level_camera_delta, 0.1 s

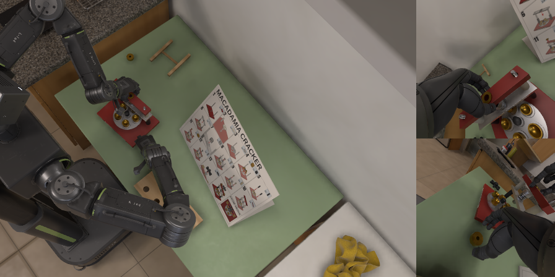R -171 1514 470, 0 100 1, -52 0 85, 50, tips 12 8 105, 20 70 106, 5 69 105, -8 34 56, -18 33 50. L -215 1397 639, -1 100 3, -67 2 -74, 25, tips 12 -19 104, 19 -56 105, 5 -57 106, -9 -36 47, -18 -35 42. Base. Camera 1550, 4 94 33, 100 -4 0

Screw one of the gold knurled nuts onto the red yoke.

R500516500500500500492t500503500i500495500m500495500r500500500l500500499 L499504500500500500485t503477492i499512496m499511496r500500500l500500500 B500500500
